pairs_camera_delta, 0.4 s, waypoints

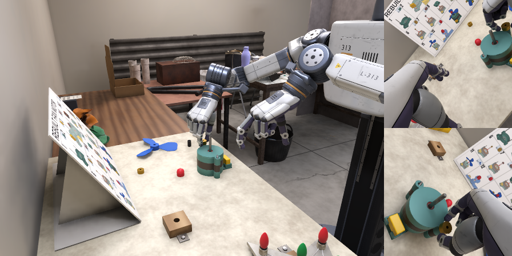R 39 41 896, -1 92 39, -57 31 -76, 12, tips 14 28 124, 15 66 126, 7 44 72, -10 40 64, -21 39 57. L 182 35 694, 2 93 38, 100 -5 5, 96, tips 15 11 123, 24 -104 125, 6 -104 125, -10 -40 66, -21 -39 60. Base. Camera 462, -2 -92 -38

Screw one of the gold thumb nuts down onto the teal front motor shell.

R: position x=-1 y=-1 z=+0 rotation rx=-0.6 ry=-6.6 rz=-2.6 grip=-12 thumb thumb_x=+2 thumb_y=+9 thumb_z=-2 index index_x=+1 index_y=-10 index_z=-2 middle middle_x=-1 middle_y=+0 middle_z=+1 ring ring_x=-1 ring_y=+0 ring_z=+1 little little_x=+0 little_y=+0 little_z=+1 | L: position x=+0 y=+0 z=+0 grip=-1 thumb thumb_x=+0 thumb_y=+0 thumb_z=+0 index index_x=+0 index_y=+0 index_z=+0 middle middle_x=+0 middle_y=+0 middle_z=+0 ring ring_x=+0 ring_y=+0 ring_z=+0 little little_x=+0 little_y=+0 little_z=+0 | base forward=+0 left=+0 turn_left=+0.0
